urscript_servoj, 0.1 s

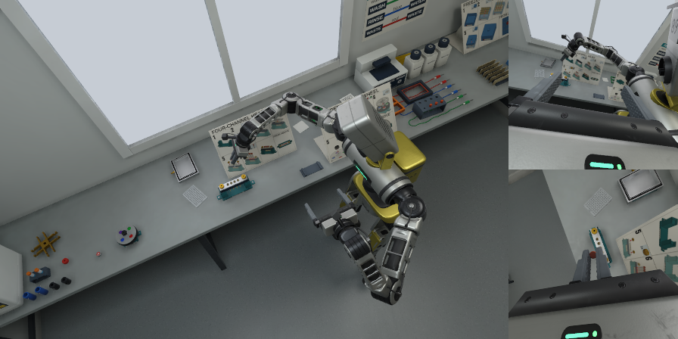R joints 75 70 -60 99 -111 81 37, 528 -409 291, 51 -10 -85, -19 -98 -1, 11. L joints 71 38 -15 108 -56 82 -11, 346 97 560, -5 -97 -25, -100 5 3, 110. Torso joints 457. Base. Camera 647 560 1629, -11 -54 -83, -90 42 -15
servoj([1.3098, 1.2234, -1.0502, 1.7240, -1.9450, 1.4156, 0.6460]) # right
rq_move(229) # right
servoj([1.2459, 0.6615, -0.2649, 1.8930, -0.9783, 1.4264, -0.1958]) # left
rq_move(0) # left
set_torso([0.457])
set_base([0.000, 0.000, 0.0000])

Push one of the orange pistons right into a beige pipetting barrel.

servoj([1.2090, 1.2138, -1.0801, 1.6518, -1.9596, 1.2529, 0.5484]) # right
rq_move(254) # right
set_base([0.000, 0.000, 0.0002])
